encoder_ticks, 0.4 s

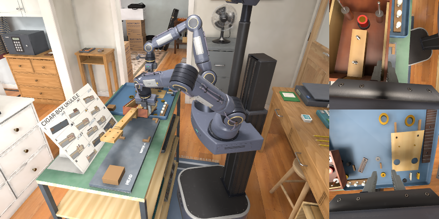R joints 1 12 -21 100 -16 63 5, 389 -373 1028, 0 0 -100, -34 -94 0, 35. L joints -3 49 37 90 -33 61 -60, 436 -32 969, -10 -26 -96, -93 38 -1, 12. Torso joints 521. Base. Camera 479 1031 1606, -11 -85 -51, -99 14 -2
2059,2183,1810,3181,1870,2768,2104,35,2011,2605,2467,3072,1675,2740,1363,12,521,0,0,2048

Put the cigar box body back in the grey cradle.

2059,2183,1810,3182,1870,2766,2104,35,2136,2582,2487,3116,1710,2703,1268,0,521,0,0,2048
